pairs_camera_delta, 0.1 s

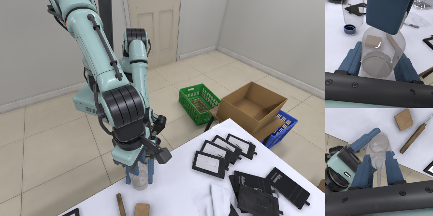R -71 160 432, 0 73 68, -38 63 -68, 27. L -71 225 480, 1 86 -50, -100 1 0, 57. Camera 535, 0 -73 -68

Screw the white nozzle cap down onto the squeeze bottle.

R: position x=-1 y=+1 z=+1 rotation rx=+0.0 ry=+0.4 rz=+1.1 grip=+21 | L: position x=+1 y=+1 z=+1 rotation rx=+0.0 ry=-0.7 rz=-0.7 grip=+21
